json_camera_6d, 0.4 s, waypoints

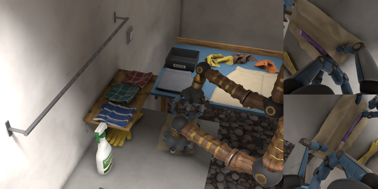R 241 120 1938, -29 89 36, -93 -35 13, 64, tips 0 -24 165, -26 0 109, 0 60 179, 16 0 140. L 170 262 1797, 1 46 89, 94 31 -17, 34, tips 0 38 175, -27 0 110, 0 -15 179, 15 0 140. Base. Camera 2206, -1 -81 -59
{"right": {"position": [0.241, 0.120, 1.938], "rotation": [-0.248, 0.298, -0.922, -0.926, -0.354, 0.135], "gripper": 0.064, "thumb": [0.000, -0.024, 0.165], "index": [-0.026, 0.000, 0.109], "middle": [0.000, 0.060, 0.179], "ring": [0.016, 0.000, 0.140]}, "left": {"position": [0.170, 0.262, 1.797], "rotation": [0.350, -0.832, 0.430, 0.937, 0.306, -0.170], "gripper": 0.034, "thumb": [0.000, 0.038, 0.175], "index": [-0.027, 0.000, 0.110], "middle": [0.000, -0.015, 0.179], "ring": [0.015, 0.000, 0.140]}, "base": [0.000, 0.000, 0.000]}

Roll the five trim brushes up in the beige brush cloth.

{"right": {"position": [0.241, 0.120, 1.938], "rotation": [-0.248, 0.298, -0.922, -0.926, -0.353, 0.135], "gripper": 0.064, "thumb": [0.000, -0.025, 0.165], "index": [-0.026, 0.000, 0.113], "middle": [0.000, 0.060, 0.179], "ring": [0.023, 0.000, 0.129]}, "left": {"position": [0.170, 0.266, 1.797], "rotation": [0.396, -0.814, 0.424, 0.914, 0.392, -0.100], "gripper": 0.034, "thumb": [0.000, 0.038, 0.173], "index": [-0.026, 0.000, 0.114], "middle": [0.001, -0.015, 0.179], "ring": [0.021, 0.000, 0.129]}, "base": [0.000, 0.000, 0.000]}
